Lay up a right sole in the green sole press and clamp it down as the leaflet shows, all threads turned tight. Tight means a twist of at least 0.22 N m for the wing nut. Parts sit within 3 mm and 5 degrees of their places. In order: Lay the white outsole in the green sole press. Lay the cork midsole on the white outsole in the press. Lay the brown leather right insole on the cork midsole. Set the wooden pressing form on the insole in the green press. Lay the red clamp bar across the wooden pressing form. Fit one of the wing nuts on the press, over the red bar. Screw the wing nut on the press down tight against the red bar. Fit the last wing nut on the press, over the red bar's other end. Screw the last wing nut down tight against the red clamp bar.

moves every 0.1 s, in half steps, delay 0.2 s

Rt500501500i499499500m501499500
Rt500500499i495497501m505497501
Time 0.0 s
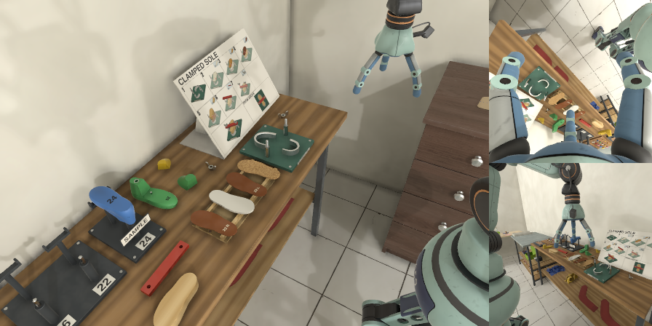C544 R583626450500600500480500402142t500418647i571541647m429541647e595536369

Ri482489506m518489506
Rt500501499i482490505m518490505
Rt500503500i481490504m519489504
Rt500504500i481489502m519489502
Rt500505501i481489501m519489501
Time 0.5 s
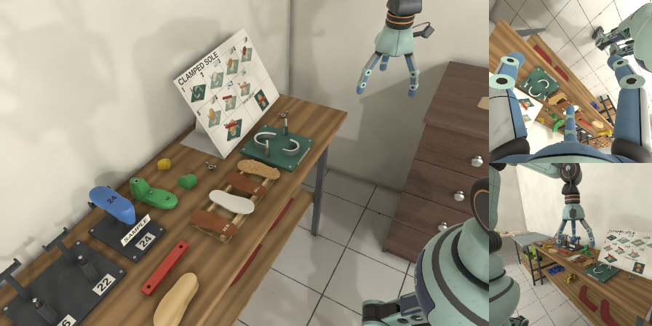C544 R583626450500600500480500402126t500419646i558533651m442533651e595536369

Rt500507501i482489499m519490499
Rt500510501i482489498m518490498
Rt500508500i482490496m518490496
Ri484491497m515491497
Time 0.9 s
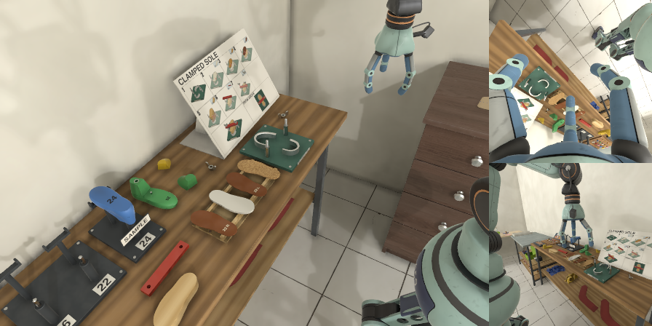C544 R583626450500600500480500402089t500425647i536521653m465520653e595536369

Ri486492496m514492496
Ri488493497m511493497
Rt500499500
B504497500
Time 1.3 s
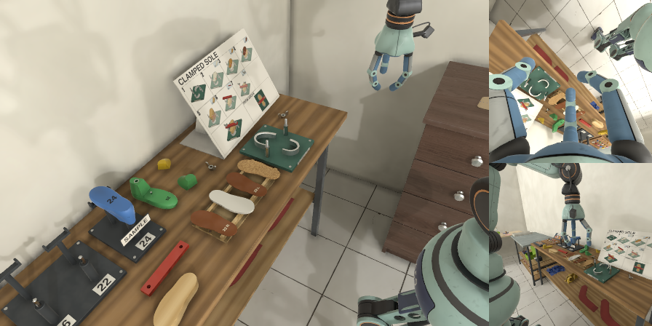C544 R583626450500600500480500402054t500433647i516509649m484510649e595536369

B515491500
B529483500
Rm501500500 B539476500
B543473500
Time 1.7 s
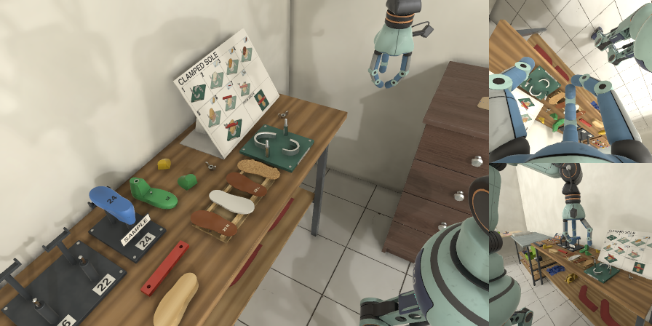C544 R582626451500600500480500402043t500432647i508505647m491505647e593536371

B541475500
B532480500
B519488500
hold
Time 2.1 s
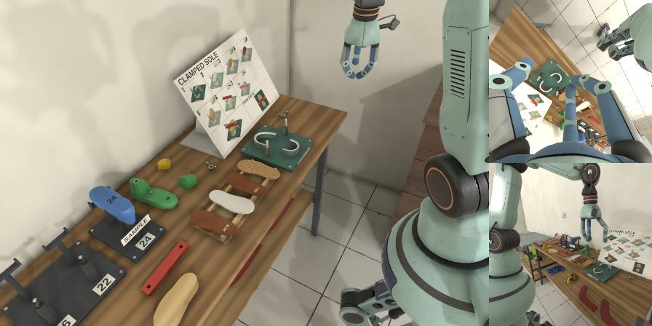C544 R565626468500600500480500402042t500432647i508505647m492505647e575536388

hold
hold
hold
hold
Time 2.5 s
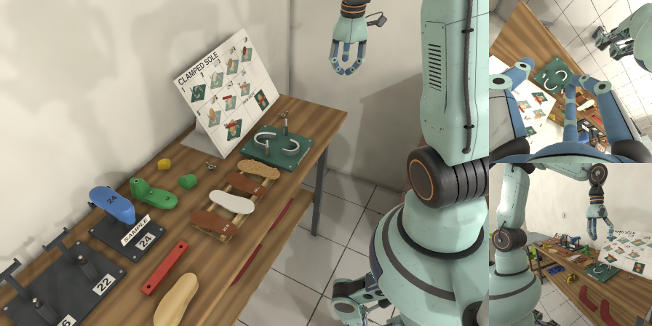C544 R563626470500600500480500402042t500432647i508505647m492505647e574536389

hold
hold
R483510487500502500500t500498500
R460520473500506500500
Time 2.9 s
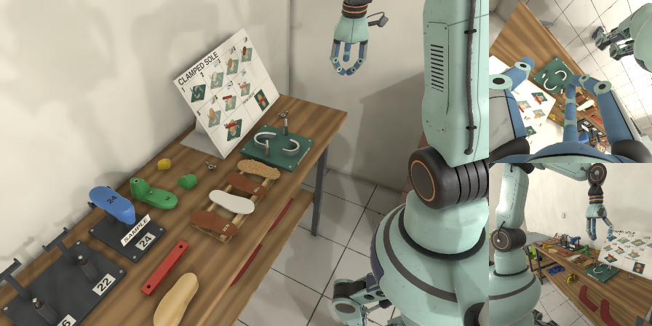C544 R563626470500600500480500402042t500432647i508505647m492505647e574536389

R435532458500508500500t500498500
R419540445500510500500t500498500
R411546439500512500500
R409546438499514502500
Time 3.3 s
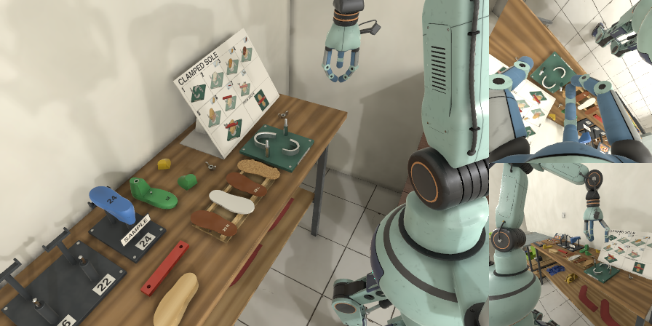C544 R555630465500600500476500403043t500430647i508505647m492505647e573535386

R407548438499514502500
R408546440499512502500
R407546438499512502500
R409546438499512502500
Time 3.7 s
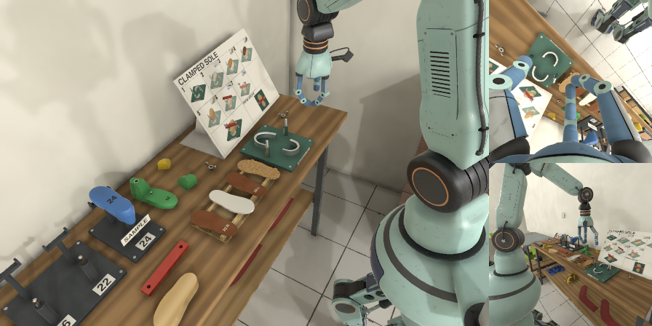C544 R535640451501600500467501406044t500429647i508505647m492505647e569536384

R407548438499512502500
R407548438499512502500
R407548438499514502500
R406546440499514502500
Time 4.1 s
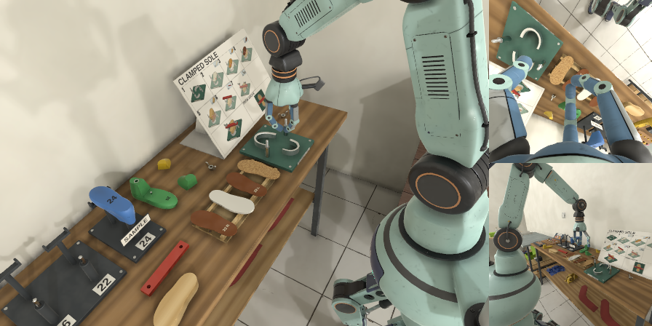C544 R515650438501600501459501409044t500429647i508505647m492505647e562538385

R406546440498512501500
R408546440498512501500
R409548438499512502500
R408550440499512502500
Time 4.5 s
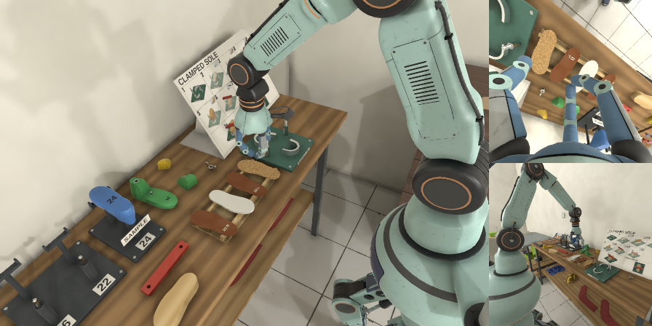C544 R495660424501600500450501413044t500429647i508505647m492505647e550543386

R421554448499512502500
R437558458499510502500
R461558475
R480556489499502502500
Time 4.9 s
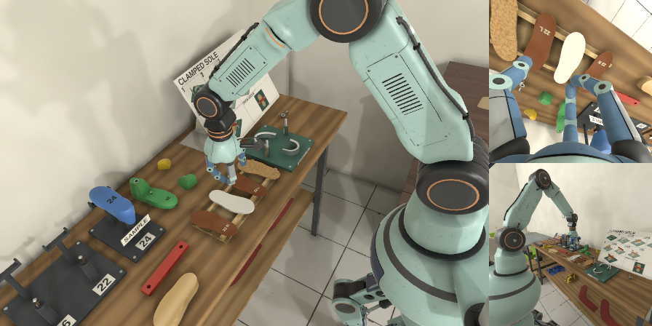C544 R477671412501600500442501418044t500429647i508505647m492505647e536551386

R494542498
R500528500
R502512501
hold
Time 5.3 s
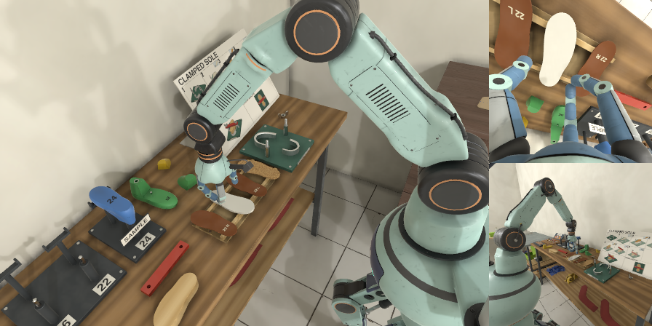C544 R471683408500600500440500420044t500429647i508505647m492505647e528559387

R500500500
hold
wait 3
R503518503
R505536503
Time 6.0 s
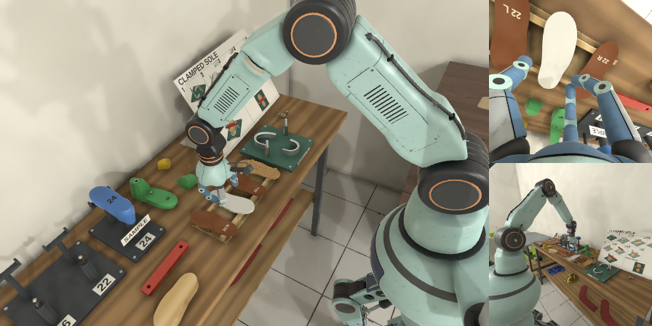C544 R471684408500600500440500420044t500429647i508505647m492505647e527559387

R503540503
R501534502
R503528503
R503518503
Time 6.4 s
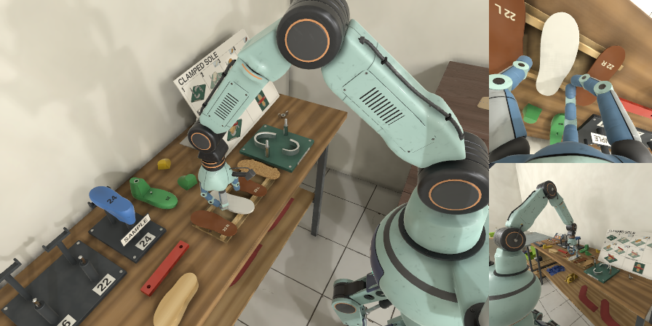C544 R472690409500600500440500420044t500429647i508505647m492505647e525562388

R501508502
R499502502500498500500
hold
R500500500
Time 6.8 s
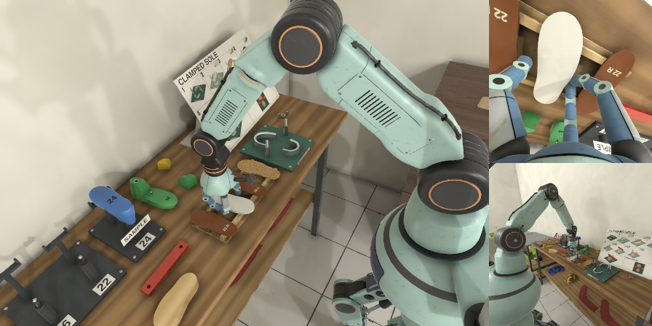C544 R472694409500600500440500420044t500429647i508505647m492505647e523564389

Rt500507501
hold
Rt500507501
Rt500507501
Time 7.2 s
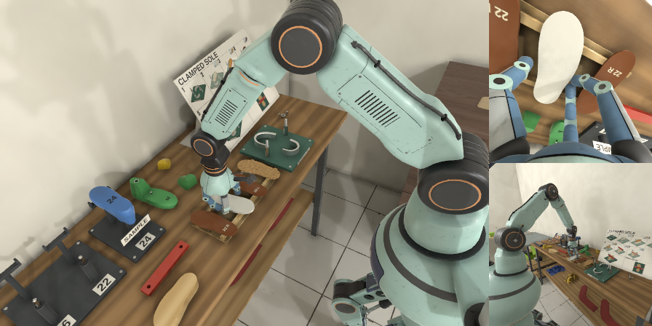C544 R472694409500600500441500419041t500434648i508505647m492505647e523565390

Rt500507501
Rt500507501
Rt500507501i501500500
Rt500508500m499499499
